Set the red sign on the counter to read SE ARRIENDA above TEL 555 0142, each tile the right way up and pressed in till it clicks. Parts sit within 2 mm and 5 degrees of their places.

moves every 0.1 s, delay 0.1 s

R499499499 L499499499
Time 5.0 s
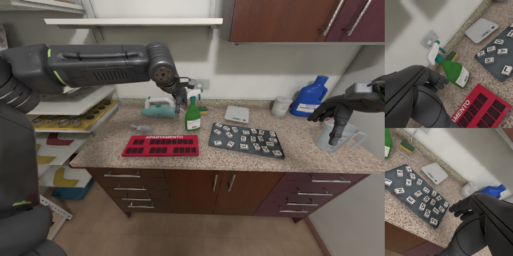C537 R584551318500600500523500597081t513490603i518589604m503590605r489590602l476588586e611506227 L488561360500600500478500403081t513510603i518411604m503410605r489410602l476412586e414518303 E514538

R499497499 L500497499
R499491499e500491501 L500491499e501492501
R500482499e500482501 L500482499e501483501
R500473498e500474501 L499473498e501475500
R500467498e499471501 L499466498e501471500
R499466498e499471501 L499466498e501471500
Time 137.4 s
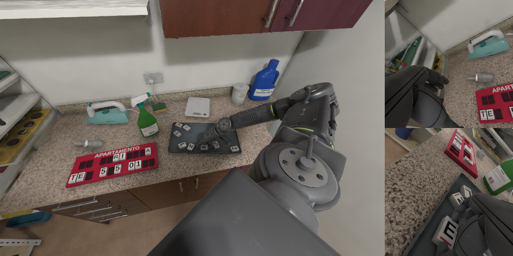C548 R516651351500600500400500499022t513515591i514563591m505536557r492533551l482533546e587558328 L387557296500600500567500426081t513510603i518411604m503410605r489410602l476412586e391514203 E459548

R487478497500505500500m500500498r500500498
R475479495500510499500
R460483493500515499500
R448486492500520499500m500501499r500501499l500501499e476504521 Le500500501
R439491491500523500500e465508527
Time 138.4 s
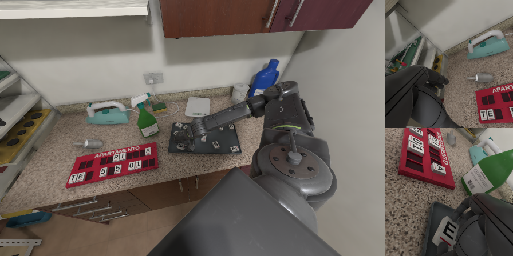C548 R481642346501600499410502543023t513515591i513563592m505537553r492534548l482535543e569563339 L387558296500600500567500426081t513510603i518411604m503410605r489410602l476412586e392514203 E459548

R418499487501533501500e406527513
R419499488501532500500
R419500487501532500500
R420501487501532500500e396511483
R425504487501530500500e399497476
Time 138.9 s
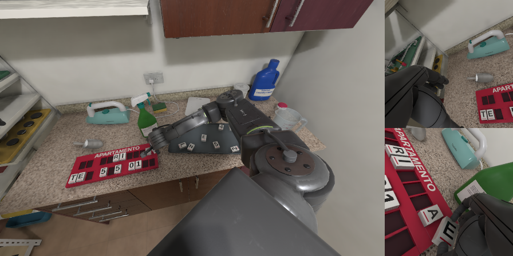C548 R447642341500600499439501579023t513515591i513563592m505537553r492535547l482535543e531574344 L388557296500600500567500426081t513510603i518411604m503410605r489410602l476412586e392514203 E459548

R433506488501527500500e406486470
R447507492501522500500e425488468
R462506494501516500500
R478504497501510500500
hold
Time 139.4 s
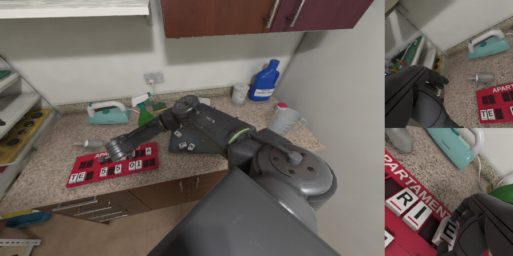C548 R421645336500600500471500596023t513515591i513563592m505537553r492535547l482535543e497573332 L388558296500600500567500426081t513510603i518411604m503410605r489410602l476412586e393514203 E459548

hold
hold
hold
hold
hold
hold
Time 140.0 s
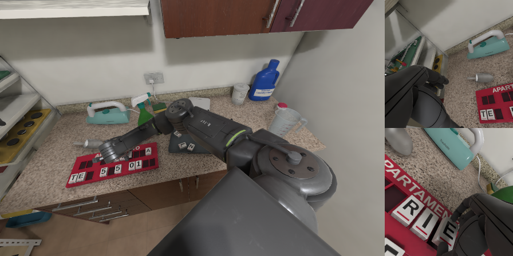C548 R418646336500600500475500597023t513515591i513563592m505537553r492535547l482535543e493573330 L388558296500600500567500426081t513510603i518411604m503410605r489410602l476412586e392514203 E459548

R502499501
R503499501
hold
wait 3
R501503500
R500507500
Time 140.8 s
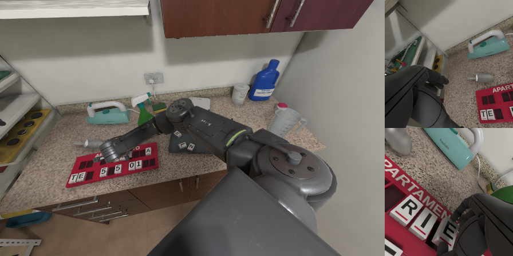C548 R418645336500600500476500597023t513515591i513563592m505537553r492535547l482535543e493573330 L388558296500600500567500426081t513510603i518411604m503410605r489410602l476412586e392514203 E459548

R500509499
R501508499
R501507499
R502508500
R502508500
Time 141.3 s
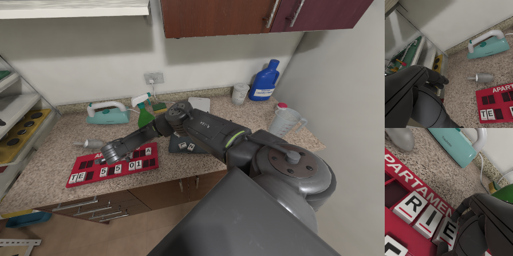C548 R418649336500600500475500597023t513515591i513563592m505537553r492535547l482535543e493575329 L388558296500600500567500426081t513510603i518411604m503410605r489410602l476412586e392514203 E459548

R502508500
hold
hold
hold
R502502500t501512497i502488496r500501500
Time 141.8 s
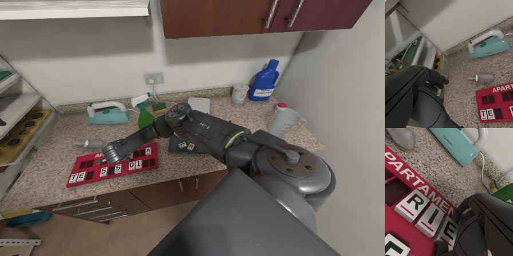C548 R417650337500600500475500597023t513515591i514563591m505537553r492535547l482535543e492576329 L387558296500600500567500426081t513510603i518411604m503410605r489410602l476412586e392514204 E459548

R502499500t500504499i500496499
R502498500t500499500i500501500r500499500
Rr500499500
R502497500t499498500i500502500
R502496500t499497500i500502500
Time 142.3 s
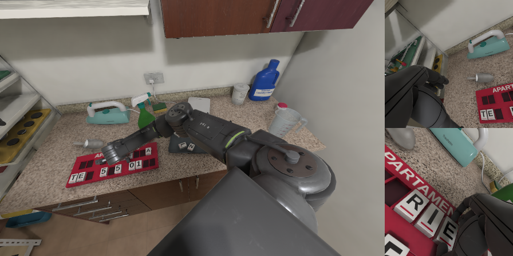C548 R418650336500600500475500597025t513513591i513564591m505537553r492535547l482535543e493576328 L388558296500600500567500426081t513510603i518411604m503410605r489410602l476412586e392514203 E459548

R501489500t499494502i499506501m500500501r500500501l500500501e499492502
R503483500t500496501m500499505r500499503l500499503e498484505
R511479503t500498500m500500505e504476511
R522479507500501500500m500500505r500499506l501499504e513471517
R539484513500502500500m500500505e521464522
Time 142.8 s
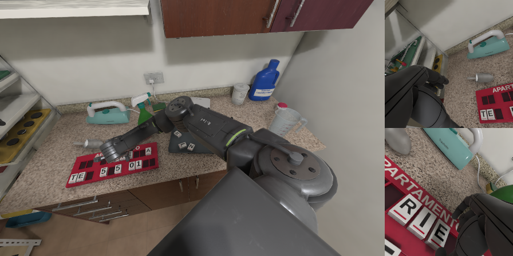C548 R420644337500600501476499597033t513508592i513570592m505537557r492534550l481534545e493572330 L388558296500600500567500426081t513510603i518411604m503410605r489410602l476412586e392514203 E459548

R554491519499503500500l500500503e534465526
R567496523499503499500e547472528
R575499525499503499500m500500501r500500501e558483527
R578499526500504499500l501499502e562489523
R578499526500504500500e568489519
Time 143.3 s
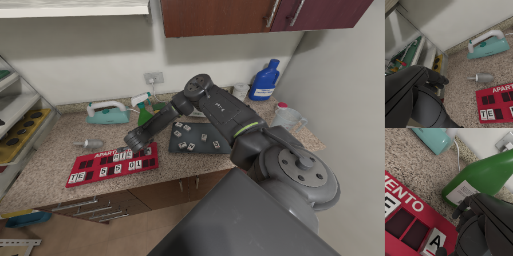C548 R443641346500600500479500598032t512508591i513570592m505537562r492533555l482534549e508559341 L388557296500600500567500426081t513510603i518411604m503410605r489410602l476412586e392514203 E459548

R578500526500504500500e571496513
R578500525500503499500e575496508
R578500525500503499500e576496502
R577500525500503499500
R577500525499504500500e578502487
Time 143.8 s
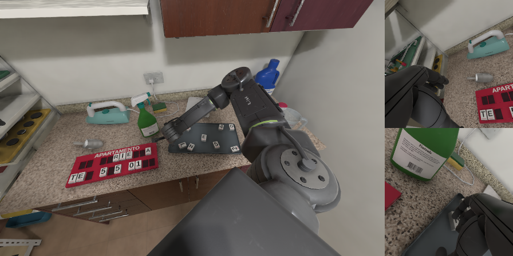C548 R478640358500600500484500599032t512508591i513570592m505537562r492533555l483533550e545555347 L387556296500600500567500426081t513510603i518411604m503410605r489410602l476412586e392514203 E459548

R576500525500504500500e579508479
R577500526500504500500e577508472
R577500526501503499500
R577499526500503499500
R576499525500504500500
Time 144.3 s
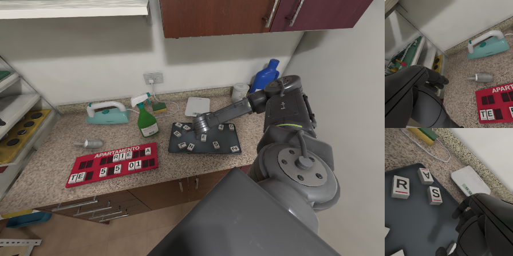C548 R507642369500600500489500599032t512508591i513570592m505537562r492533555l483533550e571558339 L387557296500600500567500426081t513510603i518411604m503410605r489410602l476412586e392514203 E459548

R576502525500504500500
R576505525501504500500
R577507525501503499500
R575508525501503500500
R569508523500503500500
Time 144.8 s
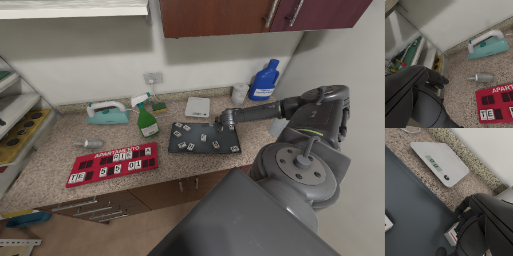C548 R539643380500600500493500600032t512508591i513570592m505537562r492533555l483533550e592557324 L387557296500600500567500426081t513510603i518411604m503410605r489410602l476412586e391514203 E459548

R560509520500503500500
R545509514
R530508509501502499500
R516505504
hold
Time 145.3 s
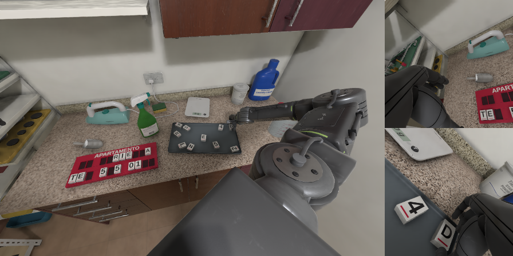C548 R560647388500600500497500600032t512508591i513570592m505537562r492533555l483533550e596555318 L387557296500600500567500426081t513510603i518411604m503410605r489410602l476412586e391514203 E459548

hold
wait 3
R499499498
R498499498
hold
R498499498
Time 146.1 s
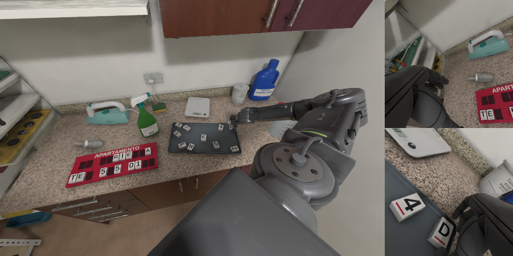C548 R560648388500600500497500600032t512508591i513570592m505537562r492533555l483533550e596556319 L387557296500600500567500426081t513510603i518411604m503410605r489410602l476412586e391514203 E459548

hold
hold
hold
R500499500500501500500
R501500502500502500500
R501503502
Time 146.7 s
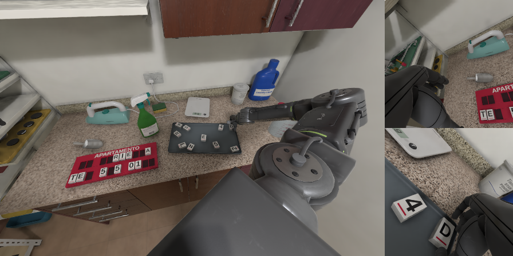C548 R560648388500600500497500600032t512508591i513570592m505537562r492533555l483533550e596556319 L387557296500600500567500426081t513510603i518411604m503410605r489410602l476412586e391514203 E459548

R501506501
R500505499500501500500
hold
R500500498
hold
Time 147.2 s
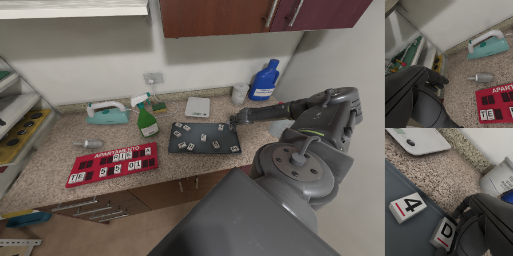C548 R560650389500600500500500600032t512508591i513570592m505537562r492533555l483533550e595556320 L387557296500600500567500426081t513510603i518411604m503410605r489410602l476412586e391514203 E459548

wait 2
R500501499t500503499i500497499
R500503499t501505499i501495499
R500503499
Rt501505500i501495500
Rt500504500i500495500
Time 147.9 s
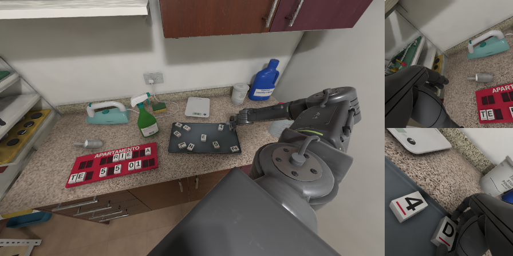C548 R560651389500600500500500600026t513512590i513566591m505537562r492533555l483533550e594556321 L387557296500600500567500426081t513510603i518411604m503410605r489410602l476412586e391514203 E459548

Ri500495500
Rt500504499i501495498l500500499
Rt501510498i502490496m500500497r499500498l500500498
Rt501515496i502486494
Rr500500497l501500498
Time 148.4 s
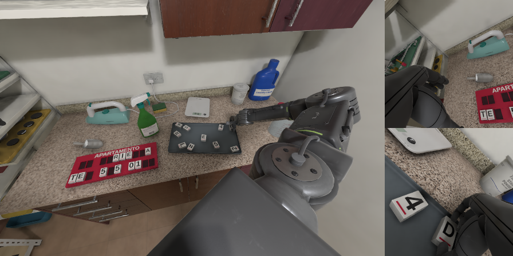C548 R560651389500600500500500600023t513515591i514563591m505537560r492533554l482533549e594556321 L387557296500600500567500426081t513510603i518411604m503410605r489410602l476412586e391514203 E459548

Rt501516496i502485495m500500497l501500498
Rr500500498
Rt502516495m500500497r500500498l500500498
R500499499m500500497r500500498l500500498
R500491499
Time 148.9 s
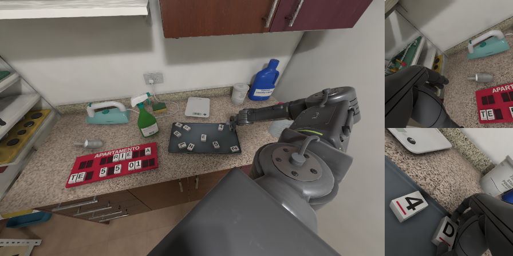C548 R560651389500600500500500600022t513515591i514563591m505537556r492533551l483533546e594556321 L387557296500600500567500426081t513510603i518411604m503410605r489410602l476412586e391514203 E459548

R498483498t501516495i503484494m500500498r500501498l500500498
R490478495
R478478490500499501500
R462481484500498500500m500501499r500501499l500501499
R448484480500497500500
